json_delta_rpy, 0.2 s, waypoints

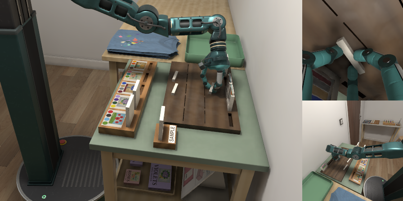R 663 -102 34, -2 1 -100, -16 99 1, 25, tips 0 -26 153, 9 5 151, -22 13 153. Base. Camera 376 -1119 649, 4 83 -56, 100 -2 3

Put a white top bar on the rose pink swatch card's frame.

{"arm": {"position": {"x": -0.3, "y": 0.2, "z": -2.3}, "rotation": {"roll": 0.0, "pitch": 0.2, "yaw": 0.0}, "grip": 0.16, "thumb": {"thumb_x": 0.0, "thumb_y": 0.6, "thumb_z": -0.1}, "index": {"index_x": -16.7, "index_y": -9.2, "index_z": -10.2}, "middle": {"middle_x": 0.6, "middle_y": -0.2, "middle_z": 0.1}}}
